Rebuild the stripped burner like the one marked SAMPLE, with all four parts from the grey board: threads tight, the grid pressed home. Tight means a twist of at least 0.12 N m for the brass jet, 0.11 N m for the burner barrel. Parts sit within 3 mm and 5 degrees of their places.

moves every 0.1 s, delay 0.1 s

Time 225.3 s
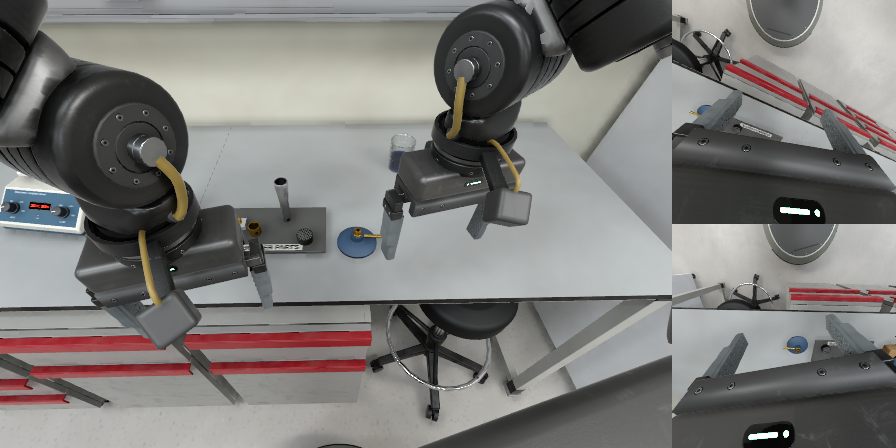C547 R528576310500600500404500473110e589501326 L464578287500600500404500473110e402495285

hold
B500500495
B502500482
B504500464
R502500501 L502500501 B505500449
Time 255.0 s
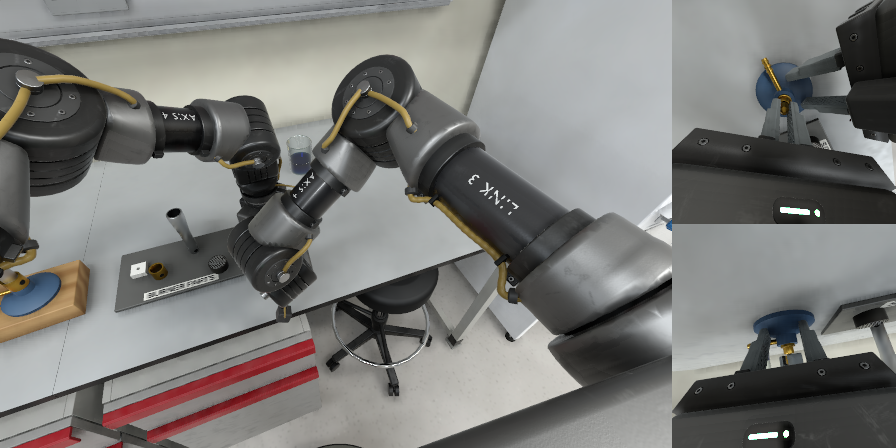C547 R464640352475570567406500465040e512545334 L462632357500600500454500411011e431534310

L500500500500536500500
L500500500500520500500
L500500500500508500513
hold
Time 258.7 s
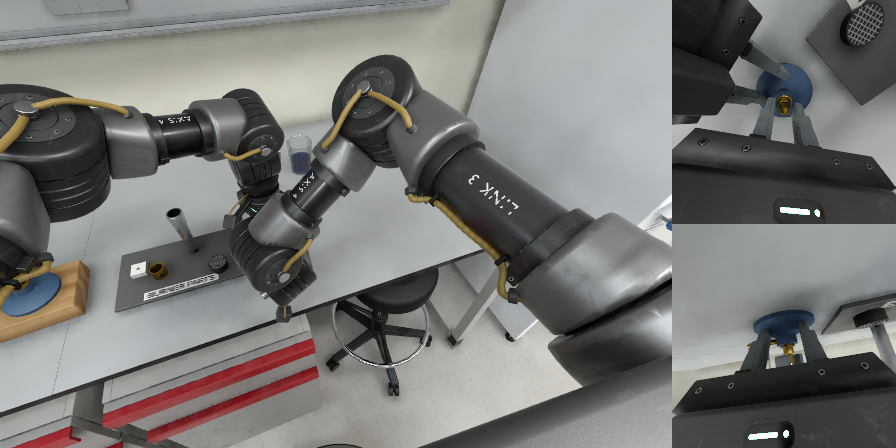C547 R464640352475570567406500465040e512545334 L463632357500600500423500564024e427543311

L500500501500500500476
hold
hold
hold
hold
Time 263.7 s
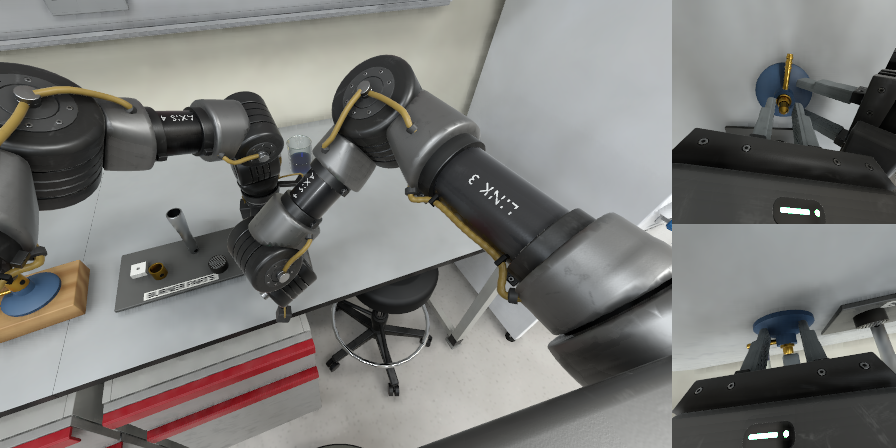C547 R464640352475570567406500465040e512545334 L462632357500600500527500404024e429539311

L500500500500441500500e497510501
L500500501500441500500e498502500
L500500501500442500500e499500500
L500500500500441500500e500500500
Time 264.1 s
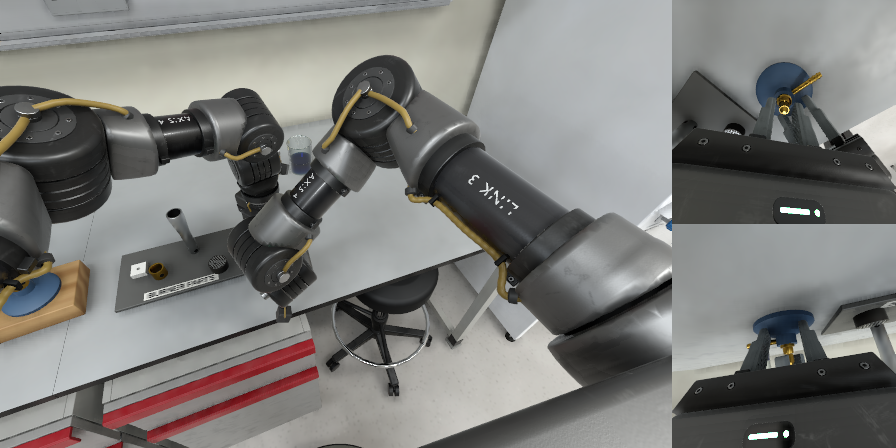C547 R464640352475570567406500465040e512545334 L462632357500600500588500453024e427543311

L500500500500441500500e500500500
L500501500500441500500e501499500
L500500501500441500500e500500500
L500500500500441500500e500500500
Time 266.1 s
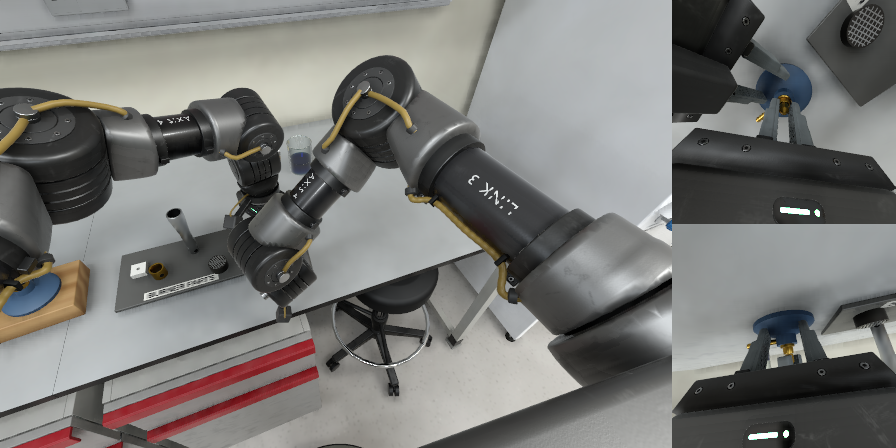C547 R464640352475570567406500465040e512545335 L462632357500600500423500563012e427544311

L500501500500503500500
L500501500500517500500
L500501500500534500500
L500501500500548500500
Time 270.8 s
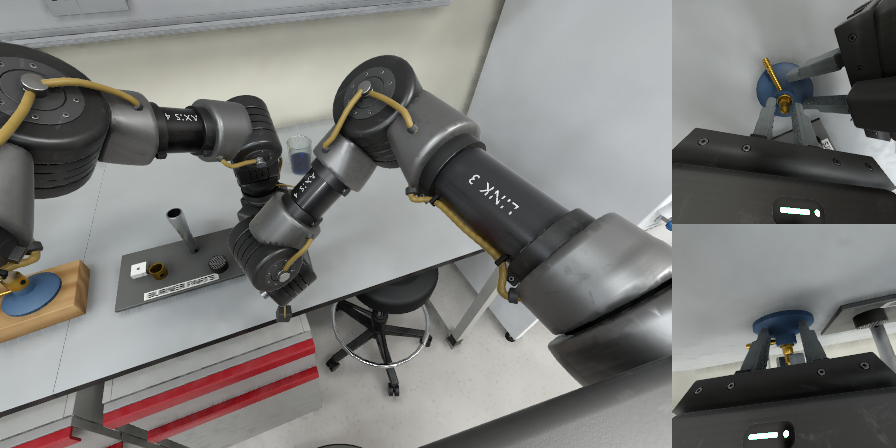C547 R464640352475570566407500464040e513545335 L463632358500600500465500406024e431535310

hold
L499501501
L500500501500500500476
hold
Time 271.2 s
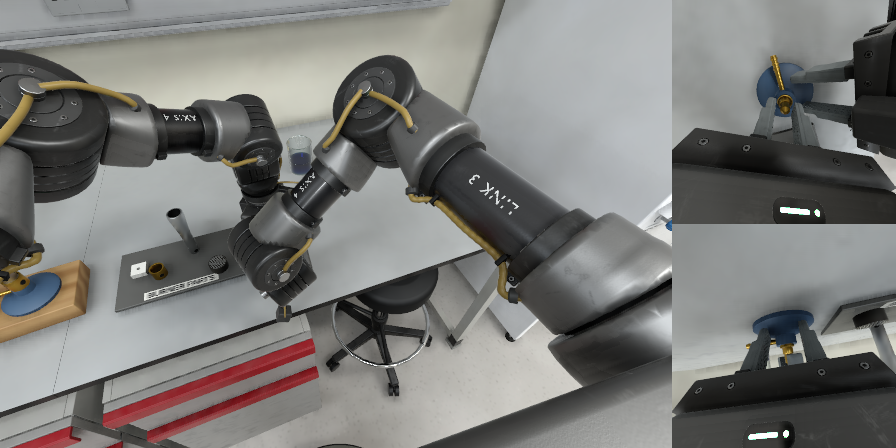C547 R464640352475570566407500464040e512545335 L462632358500600500478500402024e430536311

hold
hold
L500501501500503500500
L500501501500513500500
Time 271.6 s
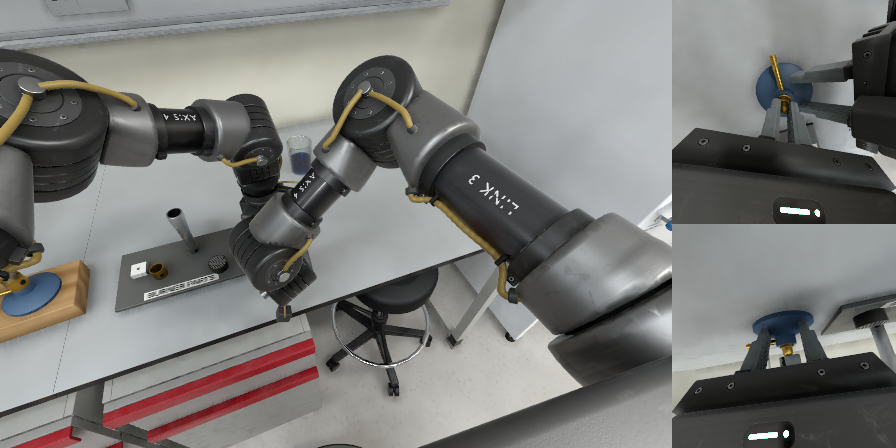C547 R464640352475570566406500465040e512545335 L462632358500600500479500402011e430536311

L500501501500526500500
L500501501500537500500
L499501501500542500500
L500501501500537500500
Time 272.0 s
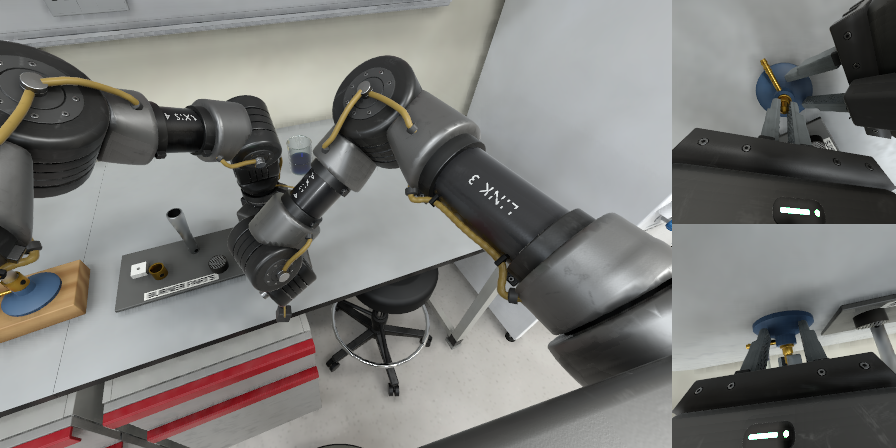C547 R464640352475570566406500465040e512545335 L463632358500600500451500413012e431534310

L500501501500527500500
L500501501500515500500
L499501501500506500513
hold
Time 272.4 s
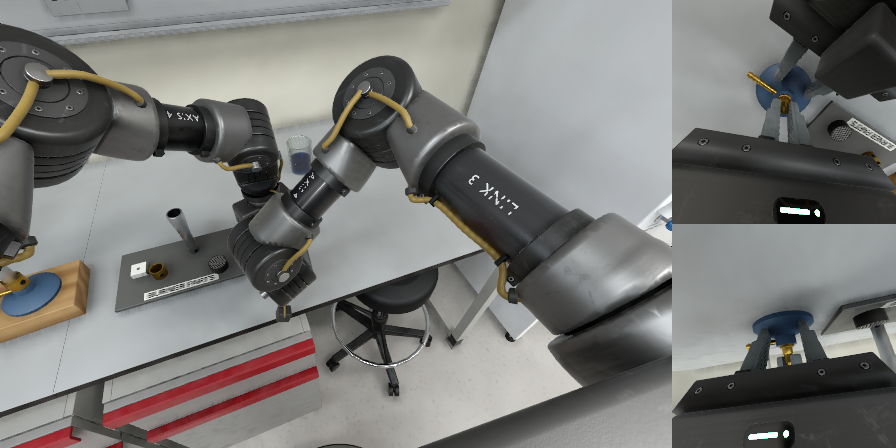C547 R464640352475570566406500465040e512545335 L462632358500600500421500438011e433531310

hold
hold
hold
hold
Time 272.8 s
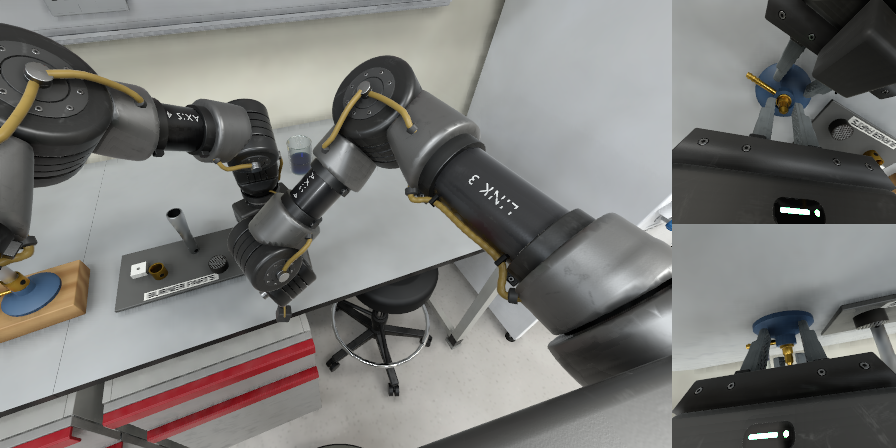C547 R464640352475570566406500465040e512545335 L462632358500600500421500439025e433531310

R501503501 L500492501500488500500
R501502501 L498483501500473500527
L490473499500459500500
L480467495500450500500
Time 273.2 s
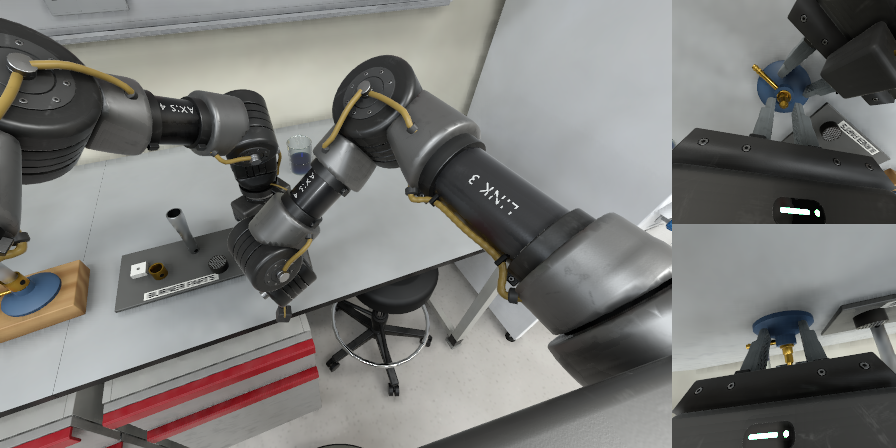C547 R464640352475570566406500465040e512545335 L462628358500600501437500423029e432530309

L469464492500445500500
L461465491499444499500
L457468490499444499500
L454469489499443500500
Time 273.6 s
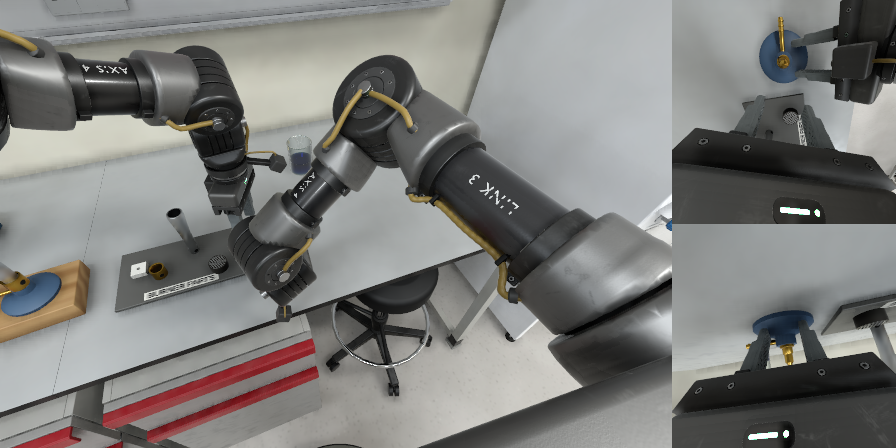C547 R464640352475570566406500465040e513545335 L449614355500600500506500400052e419524306

L453471489500444500500e459486483
L452472489500444500500e462483480
L452477488500444500500e467481479
L452482488499444500500e469485479
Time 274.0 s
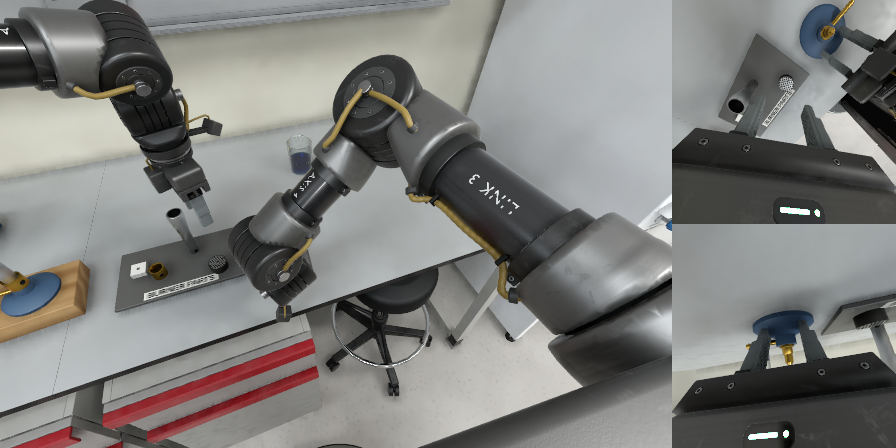C547 R464640352475570566406500465040e513545335 L431602350500600501574500432052e402518299

L453491489499444500500e471490481
L455501490499444500500e470501484
L460516491500444500500e470515489
L466529492500444500500e470526493
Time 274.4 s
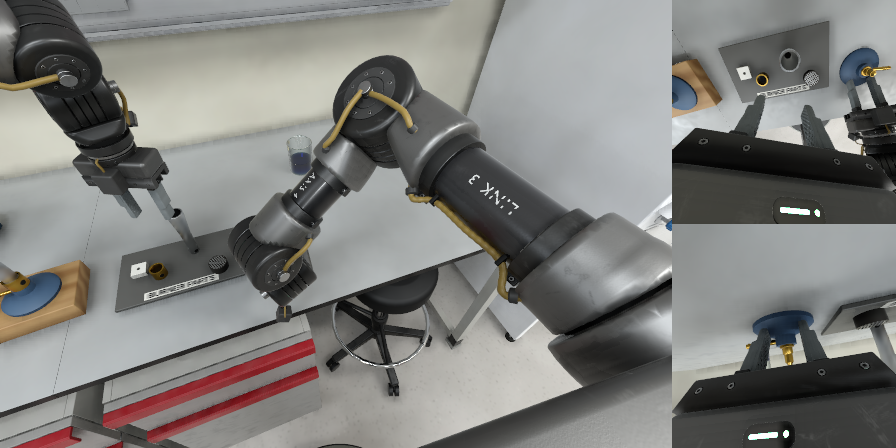C547 R464640352475570566406500465040e513545335 L412600346500600500600500503052e389514292

L475540494500445500500
L481547496500444500500
L488551497500444500500
L492550498500443500500
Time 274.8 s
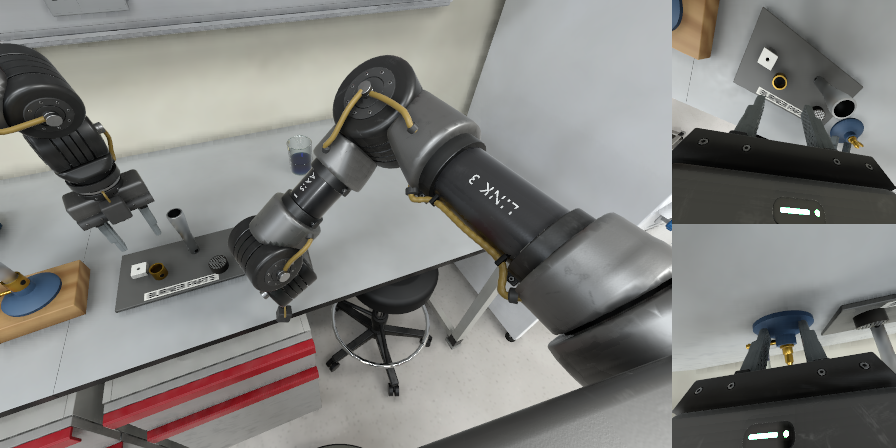C547 R464640352475571566406500465040e513545335 L403616343500600500571500571052e379527290

L496542500500443500500e497529505
L499532500500446500500e500519504
L500520500500458500500e500512502
L501513500500473500500
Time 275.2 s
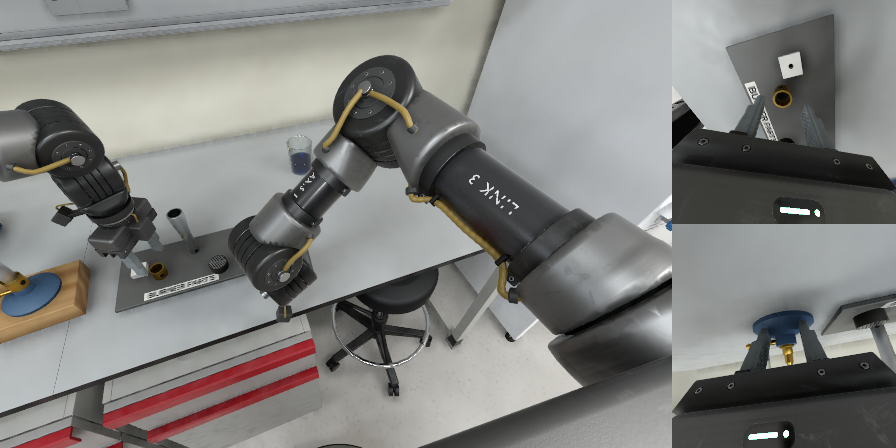C547 R464640352475571566406500465040e513545335 L401631343500600500504500600052e377539292

L500506501500488500500
L500503501500496500500
hold
hold
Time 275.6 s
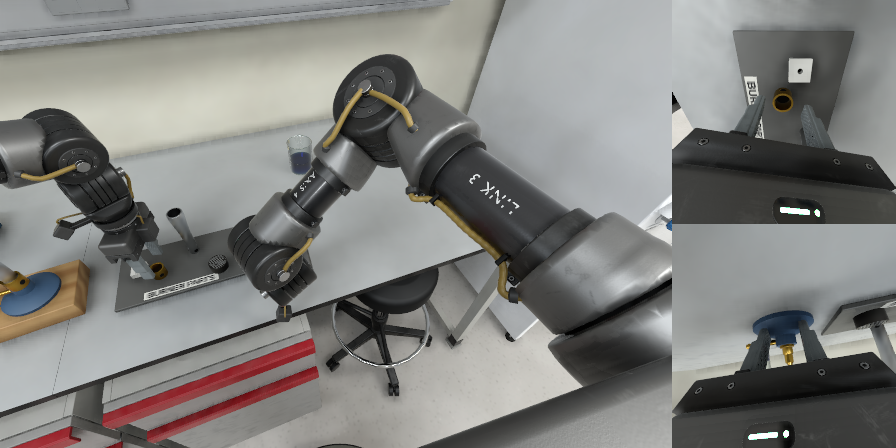C547 R464640352475570566406500465040e513545335 L401634343500600500487500599052e377542292

hold
hold
hold
L501500499
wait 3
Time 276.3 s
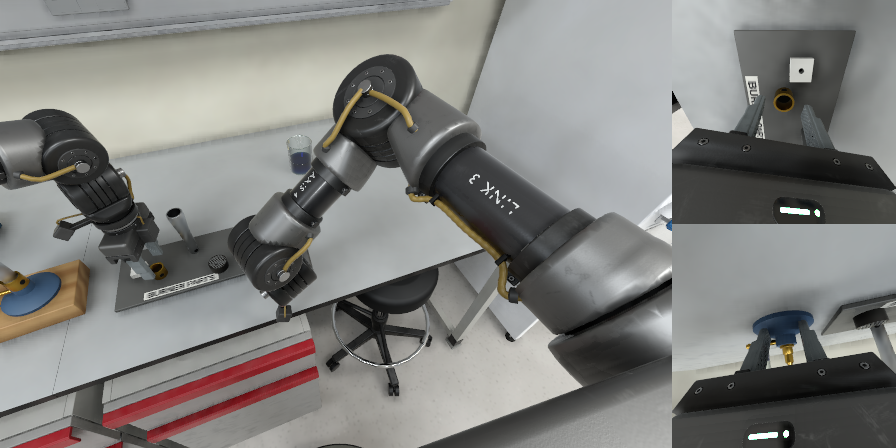C547 R464640352475570566406500465040e513545335 L402634342500600500487500599052e376542292

L500507500
L500513499
L500516499
L500512500
L500508500
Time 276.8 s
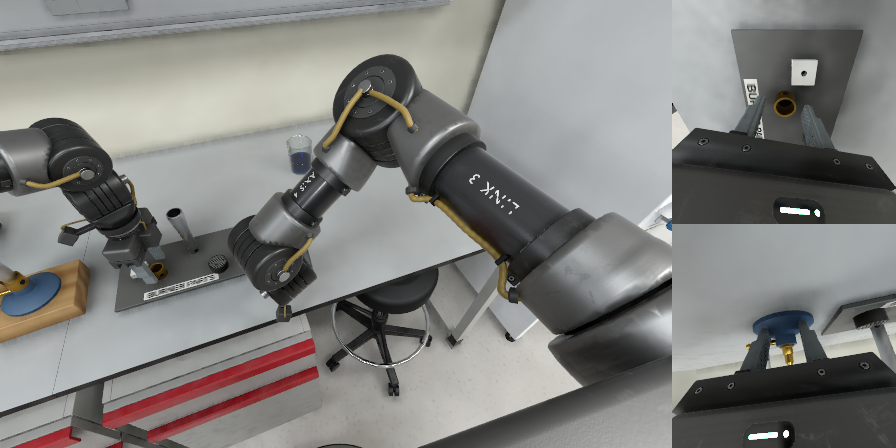C547 R464640352475570566406500465040e513545335 L402637342500600500487500599052e376544292

L500504500
hold
hold
L500500501500500500460
L500500501500500500460
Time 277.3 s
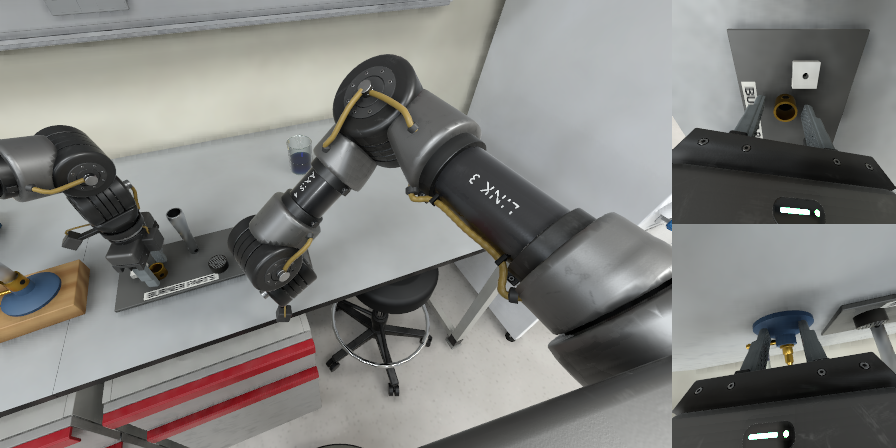C547 R464640352475570566406500465040e513545335 L401640342500600500487500599052e376546292

L500500501500500500460
L500500500500500500464
hold
hold
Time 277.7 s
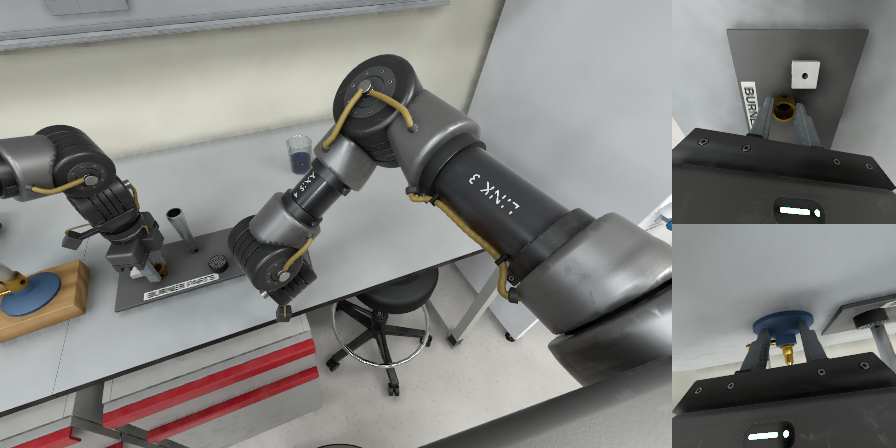C547 R464640352475570566406500465040e513545335 L401640342500600500487500599029e376546292

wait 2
L500492501
L501481501
L502465501500502500500
L504455501500505500500e503465496
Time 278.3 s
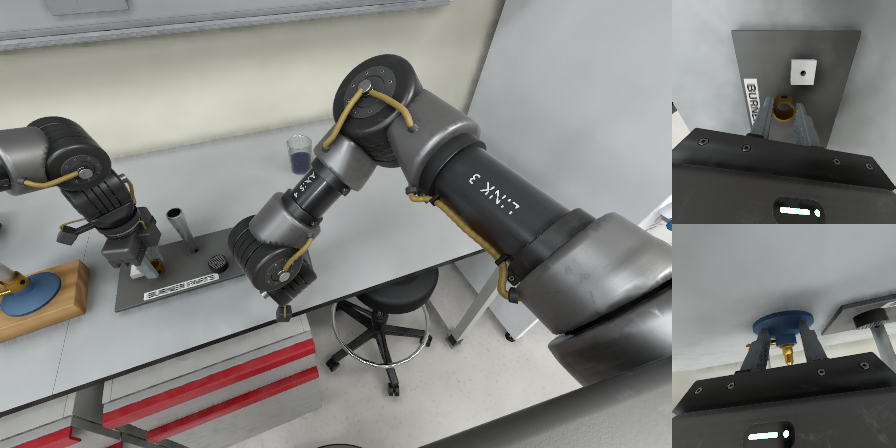C547 R464640352475570566406500465040e513545335 L402635342500600500487500599029e376544292

L509448503500507500500e509456497
L515450504499509500500e516457500
L524457506499509500500e523460503
L531463509500510500500e528467507
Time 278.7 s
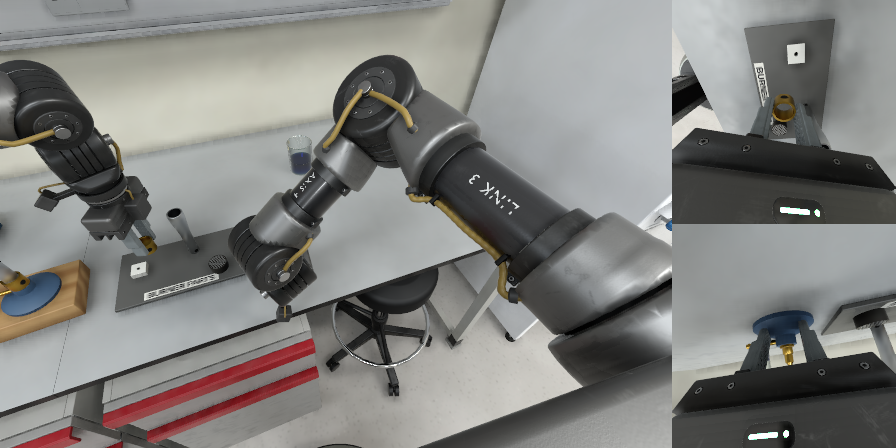C547 R464640352475570566406500465040e513545335 L406615343500600500497500600029e379529291

L540474511500510500500e531478511
L546484512500510500500
L551495513500509500500
L552503514500509500500
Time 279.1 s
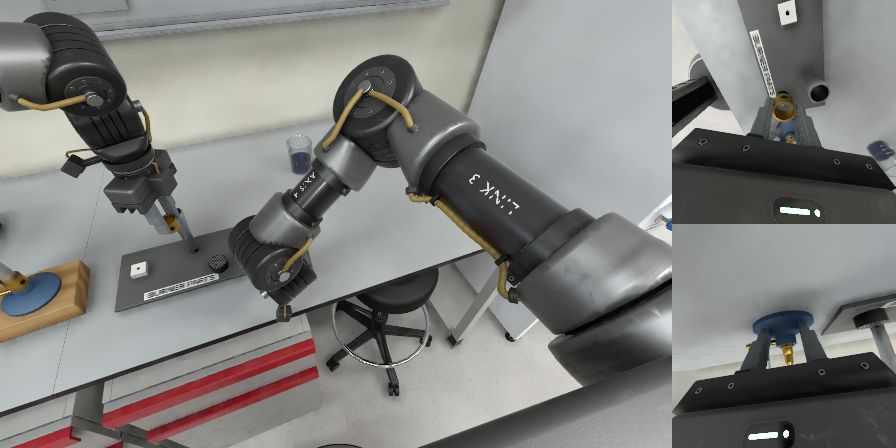C547 R464640352475570566406500465040e513545335 L422606347500600500511500599029e391519295

L553510514500509500500
L554513515500510500500
L554517514500510500500
L552519514500510500500
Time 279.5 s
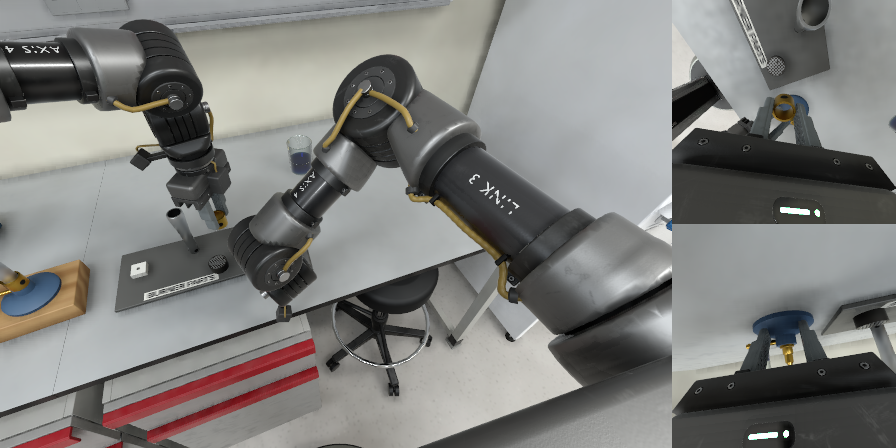C547 R464640352475570566406500465040e513545335 L443610353500600500524500597029e407522303

L547522512500509500500
L538523510500509500500
L526523507501509500500
L514520504501509499500
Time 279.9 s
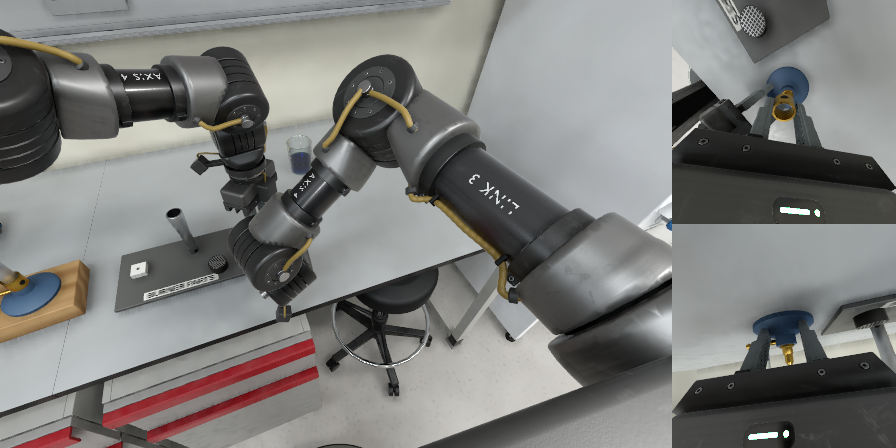C547 R464640352475570566406500465040e512545335 L460618357500600499536501593029e425529308

L506514502500507499500
L501507501500504500500
L500504501500502500500
hold
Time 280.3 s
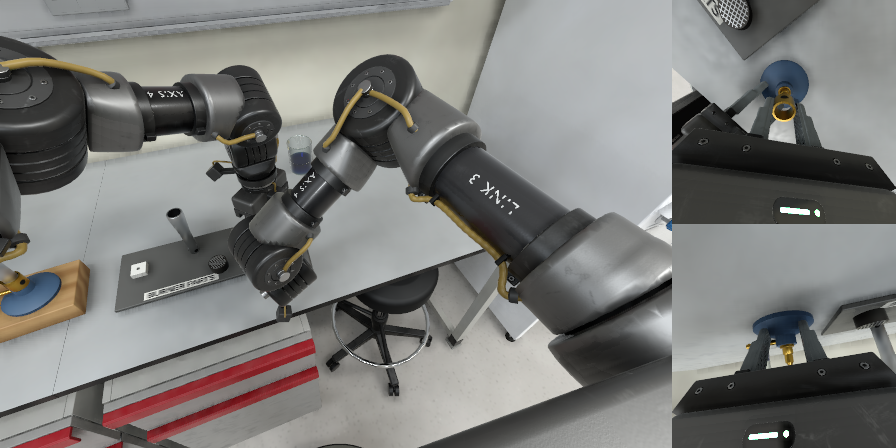C547 R464640352475570566406500465040e513545335 L463623358500600500544500590029e429533310

hold
hold
L500504500
L500508501
L500513501
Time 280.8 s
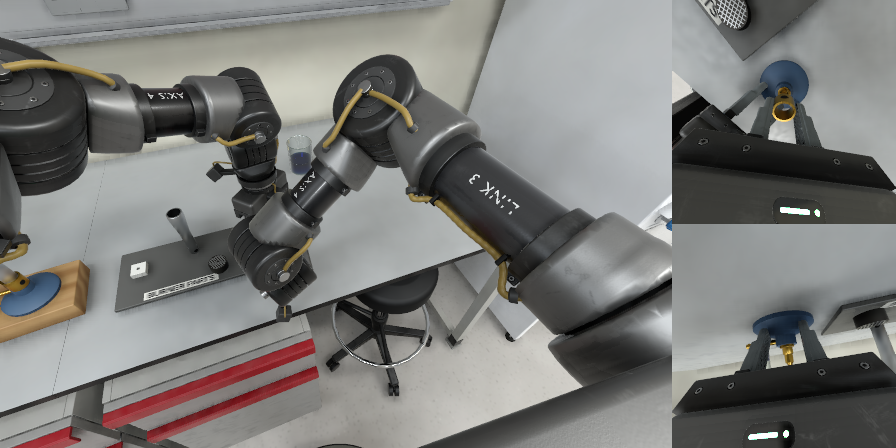C547 R464640352475570566406500465040e513545335 L463624358500600500544500590029e429533310

L500516501
L500518500
L500517500
L500513500
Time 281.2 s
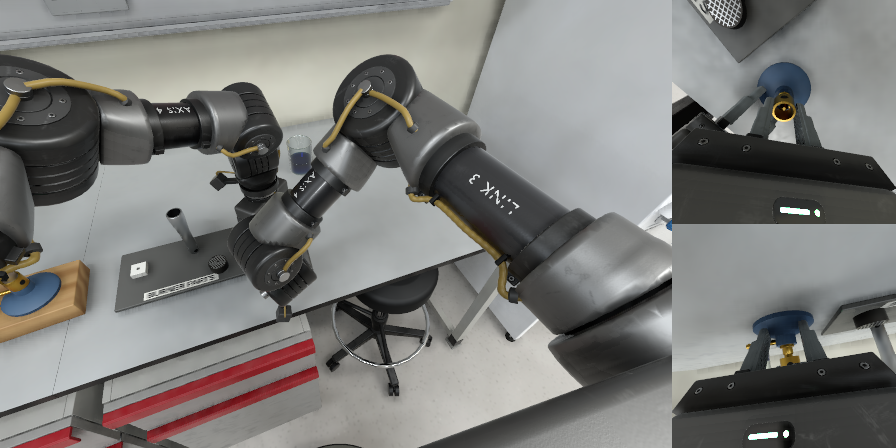C547 R464640352475570566406500465040e513545335 L463630358500600499544500590029e429538310

L500509500
L500505501
L500503501
hold
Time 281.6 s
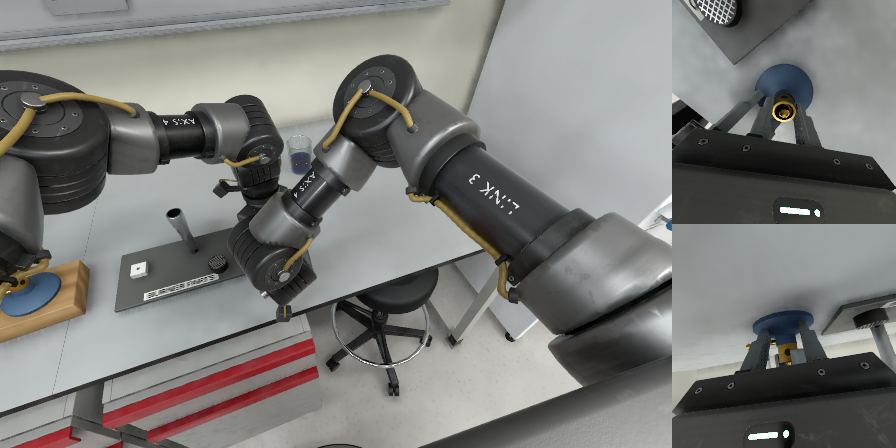C547 R464640352475570566406500465040e513545335 L463634358500600500544500590029e429540311

hold
L500502501500500500515
L500501501
hold
hold
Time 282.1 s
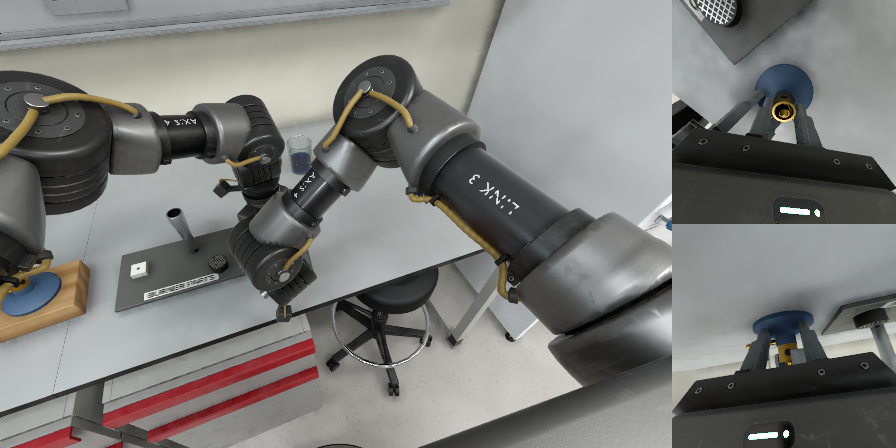C547 R464640352475570566406500465040e513545335 L463634358500600500544500590037e429540311

hold
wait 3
L500491500500488500500
L498481500500475500511
L492471501500462500500
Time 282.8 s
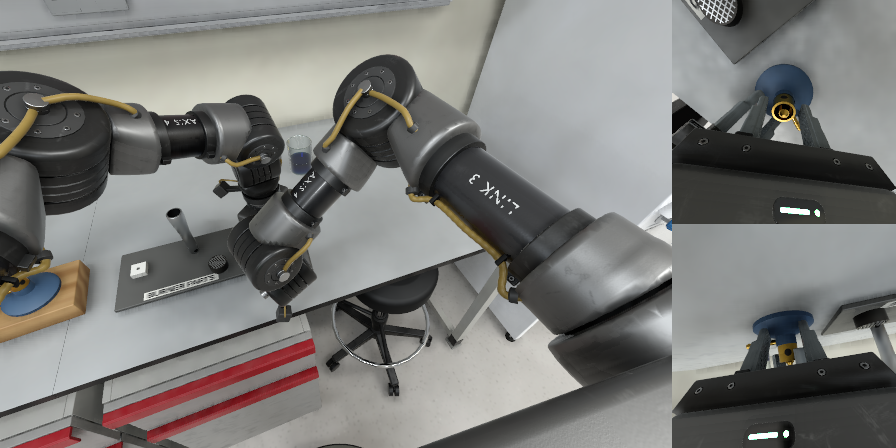C547 R464640352475570566406500465040e513545335 L463633358500600500539500592044e429540311

L483466501500454500500e483481495
L471465501500450500500e478472492
L460467501500449500500e473473491
L453471501499449500500e470476489
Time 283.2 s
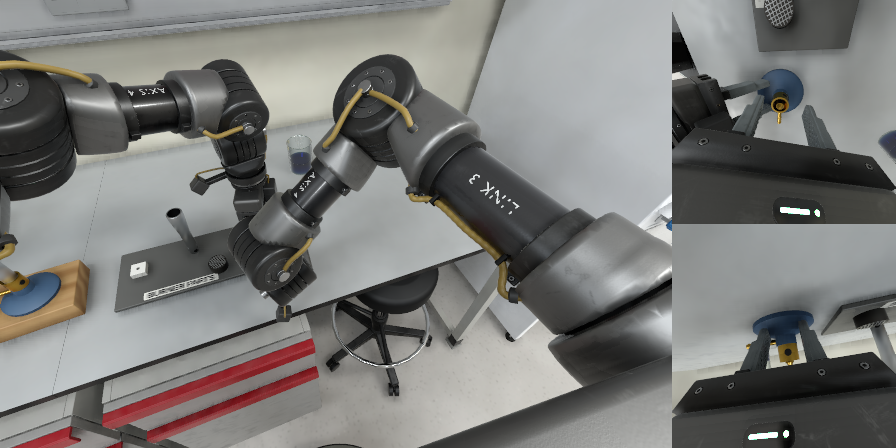C547 R464640352475570566406500465040e513545335 L456620358500600500482500598055e423533309

L450474501499449500500e470479488
L448476501500448500500e470481487
L448478502500448500500e473483487
L448483502500448500500e474489488
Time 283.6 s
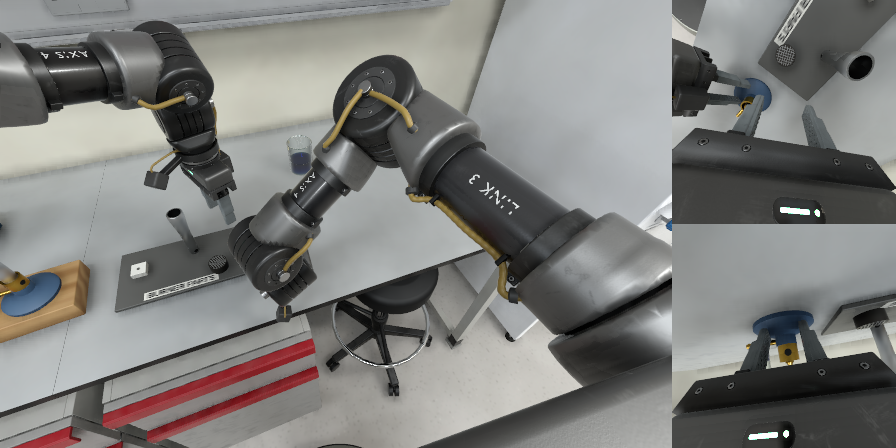C547 R464640352475570566406500465040e513545335 L437609358500600500423500563055e411524304

L451489502500448500500e478493490
L461499502500449500500e481503494
L473507502500451500500e485511498
L486512501500462500500e490514501
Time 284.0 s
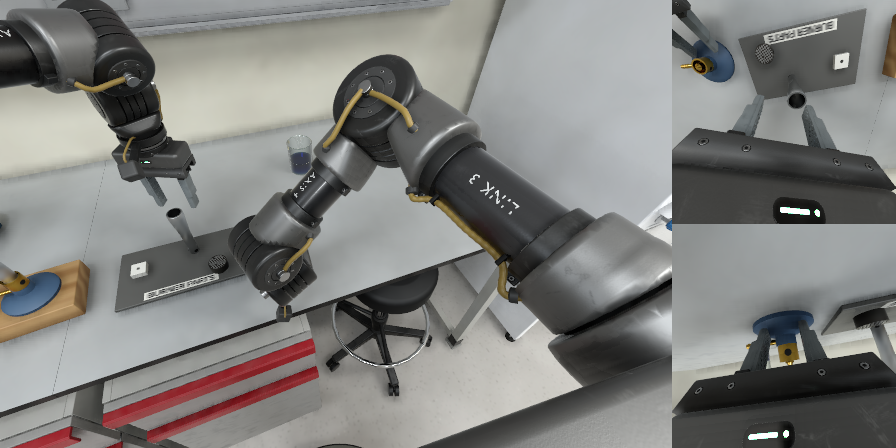C547 R464640352475570566406500465040e513545335 L419604359500600500400500498055e401521300

L494511501500475500500
L499507500500489500500
L500503500500496500500
L501501500
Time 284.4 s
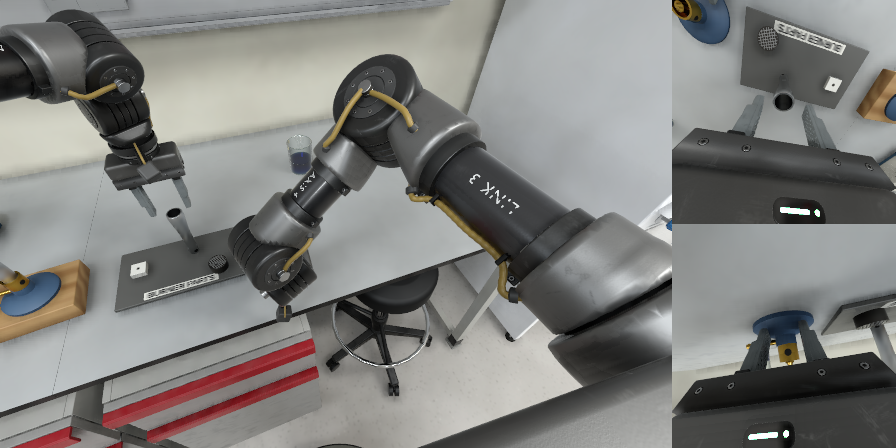C547 R464640352475571566406500465040e513545335 L415608359500600500408500460055e398526301

hold
hold
L501506500
L501513500
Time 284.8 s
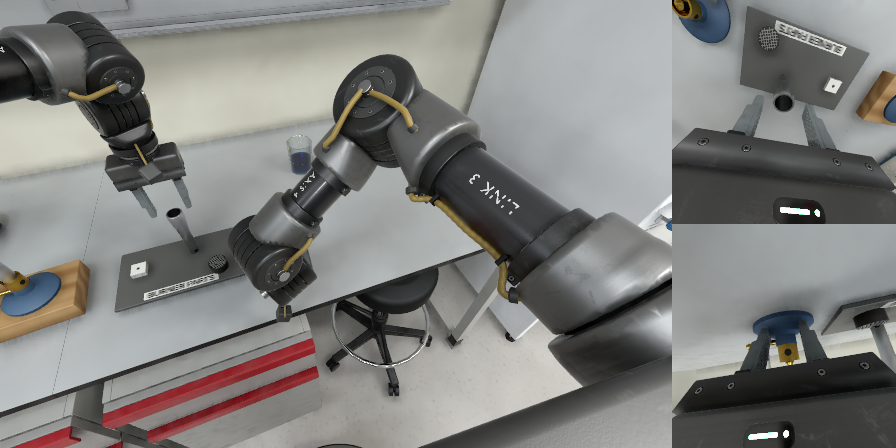C547 R464640352475570566406500465040e513545335 L415609359500600500409500459055e398526301

L501518500
L500518500
L501514500
L500510501
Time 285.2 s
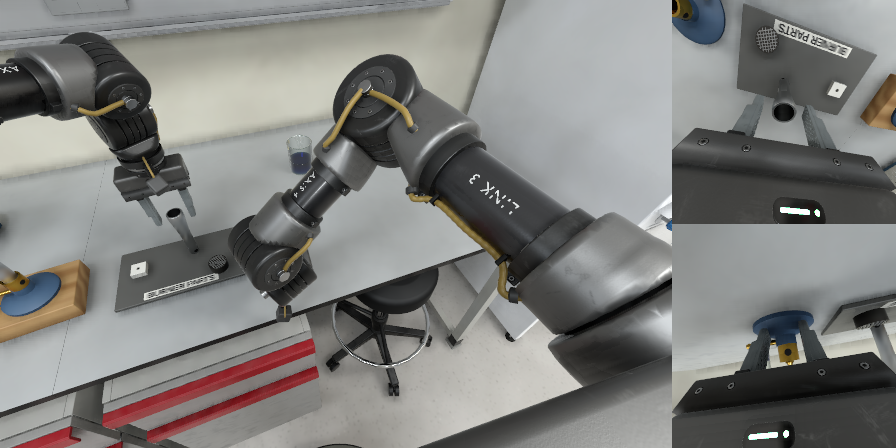C547 R464640352475570566406500465040e513545335 L415615359500600500409500459055e398530302

L500505501
hold
L500501500
hold
L500501500500500500460
L500500501500500500460
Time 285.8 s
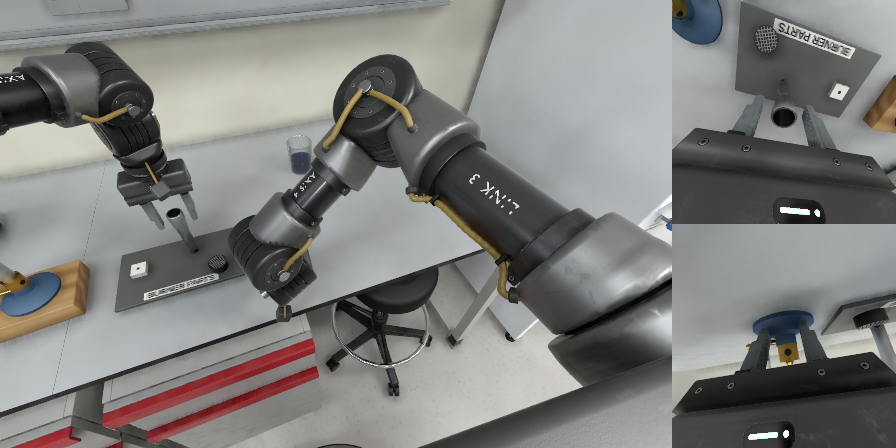C547 R464640352475570566406500465040e513545335 L415617359500600500409500459055e397532302

L500500501500500500460
L500500501500500500460
L500500500500500500468
hold
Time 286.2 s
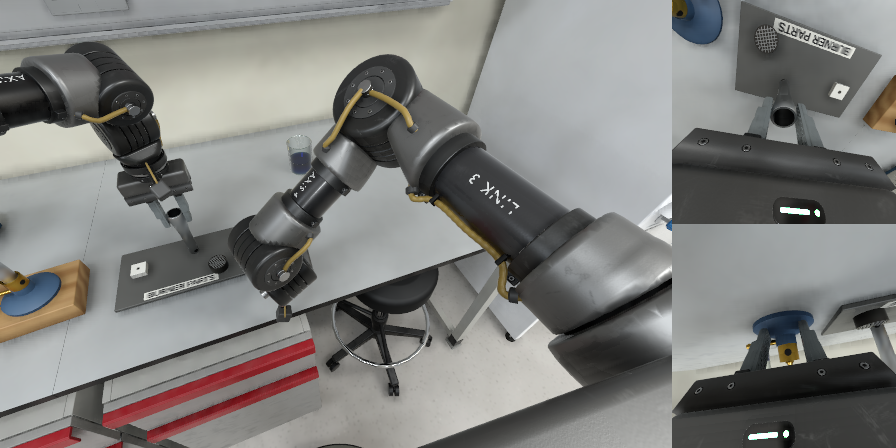C547 R464640352475570566406500465040e513545335 L415617359500600500409500459032e397532302

hold
hold
L500491500
L501481500
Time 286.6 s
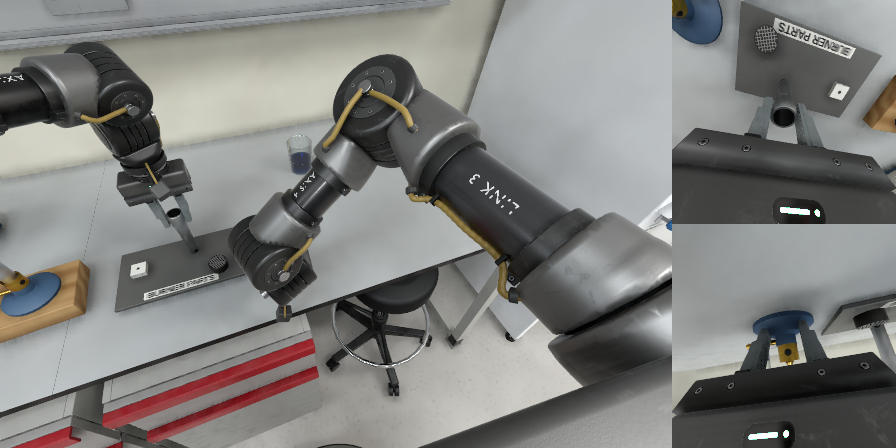C547 R464640352475570566406500465040e513545335 L415617359500600500409500459032e397532302

L501466501500502500500
L503456501500503500500e511467494
L513456500499504500500e518464494
L525464500499505500500e523470497
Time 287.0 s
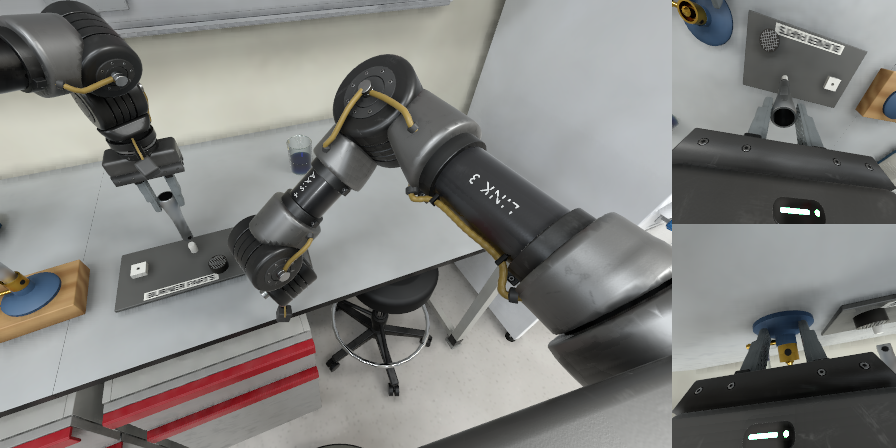C547 R464640352475571566406500465040e513545335 L416603359500600500408500462032e399524300

L539476500500506500500
L549482500500506500500
L555489499500506500500
L557493500500506500500
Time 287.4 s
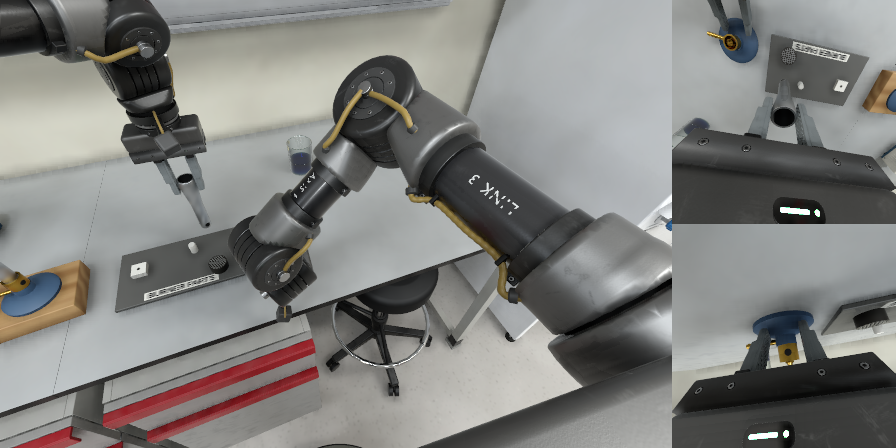C547 R464640352475570566406500465040e513545335 L432594358500600500405500469032e408515300

L557497500500506500500
L555501500500506500500e540500506
L549508499500506500500e535504506
L539514500500506500500e528508506
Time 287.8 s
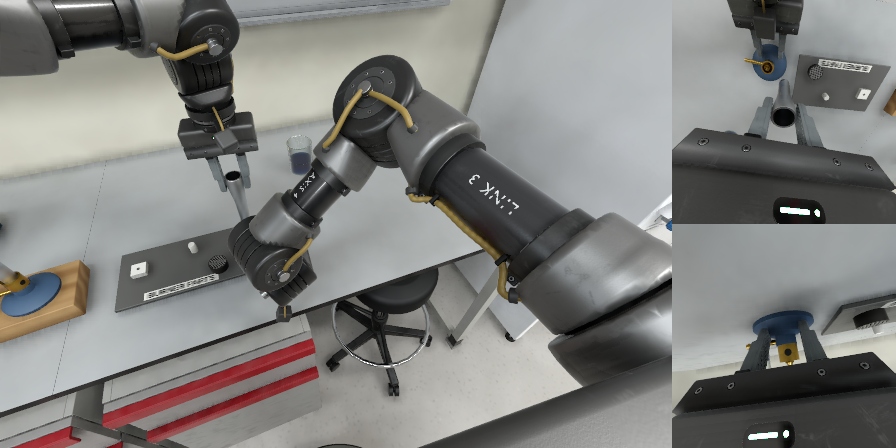C547 R464640352475570566406500465040e513545335 L454593358500600500403500477032e423515303

L524517500500506500500
L512518500500505500500
L503513500500504499500
L501508501500503499500
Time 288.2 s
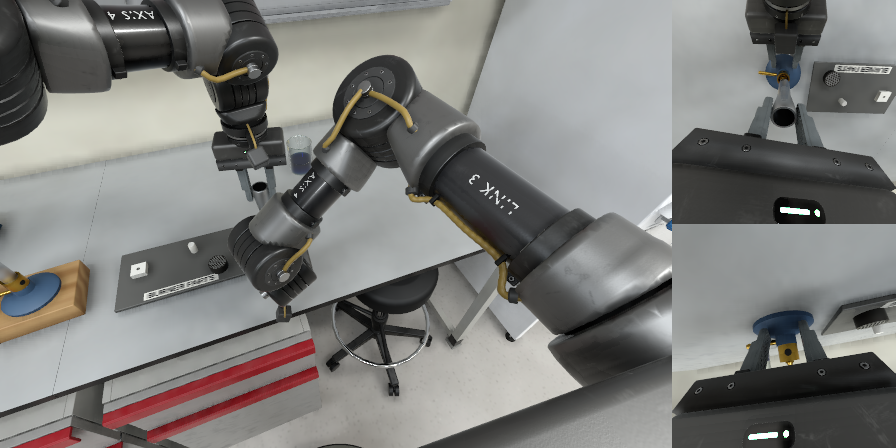C547 R464640352475570566406500465040e512545335 L463600358499600500401500484032e431518305

L499504501
hold
hold
L500500500
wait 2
